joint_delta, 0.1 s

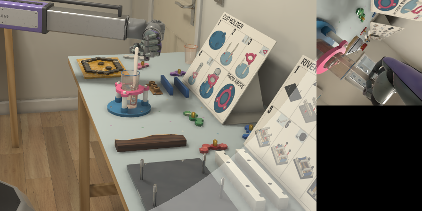R joints 4 87 260 -89 -92 4, 731 -276 189, -69 -72 -2, 72 -69 0, 0, tips 17 37 104, 19 58 104, 7 33 70, -8 29 64, -17 31 56. Torso joints 600. Base. Camera 818 -1889 659, 0 93 -37, 100 2 4

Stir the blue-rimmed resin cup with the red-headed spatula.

R504499474500504502500t499502497i501494497m500500500r500500499l501500501
